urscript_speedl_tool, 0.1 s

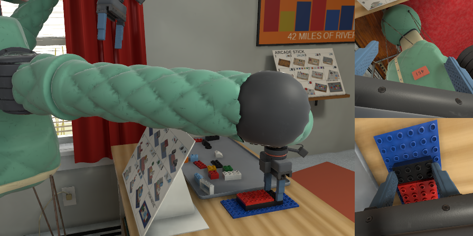R 295 498 909, 1 100 0, 27 0 -96, 56. L -204 26 994, -9 97 -24, -21 -26 -94, 110. Base. Camera 1336, 0 27 96, 100 2 0

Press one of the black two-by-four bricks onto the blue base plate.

speedl(in_tool([0.000, 0.000, 0.000, 0.00, 0.00, 0.00]), a=5) # right
rq_move(147) # right
speedl(in_tool([0.000, 0.000, 0.000, 0.00, 0.00, 0.00]), a=5) # left
rq_move(0) # left
set_base([0.000, 0.000, 0.00])
